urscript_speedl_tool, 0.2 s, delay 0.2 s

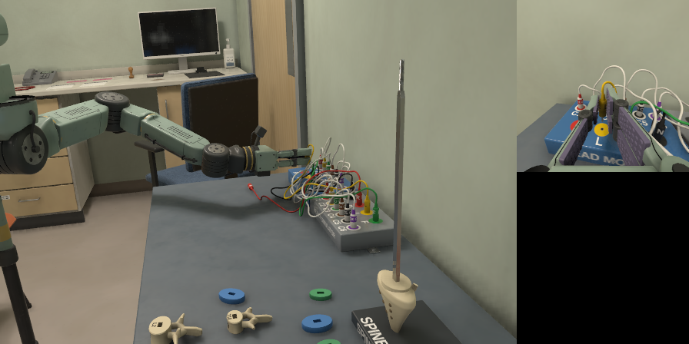R 100 358 1264, 94 10 33, 33 -2 -94, 11. Base. Camera 1221, -2 30 95, 100 6 0

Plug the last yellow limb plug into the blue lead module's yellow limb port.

speedl(in_tool([0.000, 0.000, 0.000, 0.00, 0.00, 0.00]), a=5)
rq_move(255)
set_base([0.000, 0.000, 0.00])
